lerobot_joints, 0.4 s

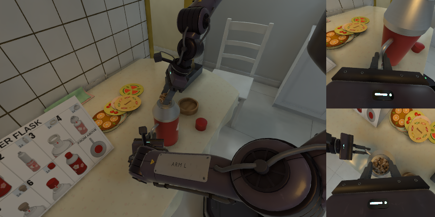R joints 84 33 -105 101 -55 -26 -46, 525 -70 271, 39 13 -91, 32 -95 0, 46. L joints 49 17 -83 36 -31 42 -155, 569 17 127, 13 -87 -47, -99 -15 0, 11. Torso joints 909. Base. Camera 415 413 689, 18 -70 -70, -98 -20 -4
{"right_j1.pos": 84.5, "right_j2.pos": 32.7, "right_j3.pos": -105.4, "right_j4.pos": 101.2, "right_j5.pos": -55.4, "right_j6.pos": -26.2, "right_j7.pos": -46.3, "right_grip.pos": 42, "left_j1.pos": 49.2, "left_j2.pos": 17.2, "left_j3.pos": -83.1, "left_j4.pos": 35.8, "left_j5.pos": -30.7, "left_j6.pos": 41.5, "left_j7.pos": -154.8, "left_grip.pos": 10, "t1.pos": 908.7, "forward.pos": 0.0, "left.pos": 0.0, "turn_left.pos": 0.0}

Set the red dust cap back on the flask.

{"right_j1.pos": 84.7, "right_j2.pos": 32.8, "right_j3.pos": -105.1, "right_j4.pos": 101.5, "right_j5.pos": -56.5, "right_j6.pos": -25.5, "right_j7.pos": -45.7, "right_grip.pos": 33, "left_j1.pos": 49.2, "left_j2.pos": 17.7, "left_j3.pos": -82.9, "left_j4.pos": 37.0, "left_j5.pos": -30.8, "left_j6.pos": 41.0, "left_j7.pos": -155.1, "left_grip.pos": 0, "t1.pos": 907.9, "forward.pos": 0.0, "left.pos": 0.1, "turn_left.pos": 0.0}
